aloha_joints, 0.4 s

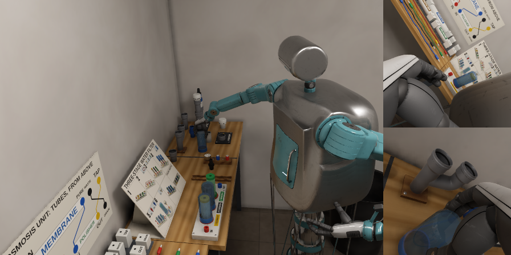R joints -6 72 -8 57 62 -32 33, 331 -754 107, 1 0 -100, 64 -77 1, 54, tips 15 13 124, 24 82 126, 6 82 125. L joints -66 -13 38 121 118 -82 -12, 63 203 218, 24 -97 3, -91 -22 34, 96, tips 15 12 123, 21 -106 124, 4 -106 125. Torso joints 419. Base. Camera 588 1044 1017, -10 -90 -42, -98 15 -9
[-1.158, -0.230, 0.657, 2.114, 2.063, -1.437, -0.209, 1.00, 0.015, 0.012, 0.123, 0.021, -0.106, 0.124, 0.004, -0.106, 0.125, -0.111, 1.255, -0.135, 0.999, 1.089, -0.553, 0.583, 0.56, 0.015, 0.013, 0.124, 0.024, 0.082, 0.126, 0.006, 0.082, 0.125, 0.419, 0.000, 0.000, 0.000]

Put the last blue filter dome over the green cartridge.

[-1.157, -0.230, 0.657, 2.114, 2.062, -1.436, -0.208, 1.00, 0.015, 0.012, 0.123, 0.021, -0.106, 0.124, 0.004, -0.106, 0.125, -0.088, 1.286, -0.219, 0.997, 1.124, -0.522, 0.611, 0.38, 0.017, 0.041, 0.119, 0.023, 0.066, 0.124, 0.006, 0.067, 0.122, 0.419, 0.000, 0.000, 0.000]
